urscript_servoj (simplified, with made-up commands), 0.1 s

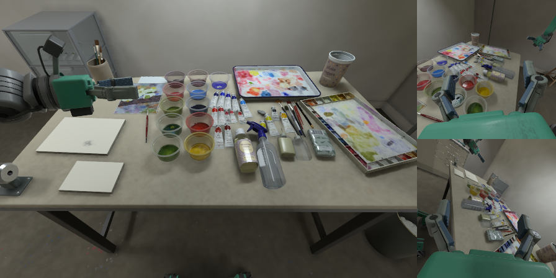R joints 150 38 -51 124 58 -93 -15, 306 -425 218, 47 88 -8, 83 -42 36, 116. L joints 136 48 24 123 75 -32 42, 483 150 268, 36 -92 -14, -85 -39 34, 116. Torso joints 246. Base. Camera 121 -3 489, 68 -1 -73, -2 -100 0
right: servoj([2.6243, 0.6630, -0.8892, 2.1615, 1.0171, -1.6156, -0.2588])
right: rq_move(0)
left: servoj([2.3748, 0.8393, 0.4253, 2.1547, 1.3044, -0.5617, 0.7361])
left: rq_move(0)
set_torso([0.246])
set_base([0.000, 0.000, 0.0000])

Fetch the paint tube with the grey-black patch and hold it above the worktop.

right: servoj([2.6137, 0.6212, -0.8405, 2.2085, 1.1439, -1.5341, -0.2070])
right: rq_move(88)
left: servoj([2.3747, 0.8393, 0.4248, 2.1538, 1.3032, -0.5627, 0.7370])
set_base([0.000, 0.000, -0.0001])
